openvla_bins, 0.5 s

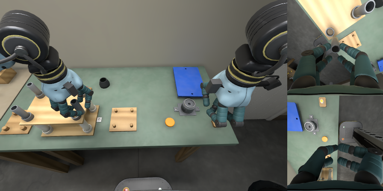R 189 43 361, 0 60 80, 4 80 -60, 0, tips 1 1 132, 19 13 105, -19 13 106, -19 -13 106. L -199 32 400, 1 59 81, 55 -68 49, 19, tips 19 18 131, 19 -17 131, -19 -15 131, -19 15 131. Base. Camera 557, 0 -60 -80

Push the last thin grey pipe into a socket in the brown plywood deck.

128 128 128 128 128 128 0 128 128 128 128 128 128 128 128 128 128 128 128 119 131 130 128 139 143 36 128 128 128 128 128 128 128 128 128 128 128 128 128 128 128
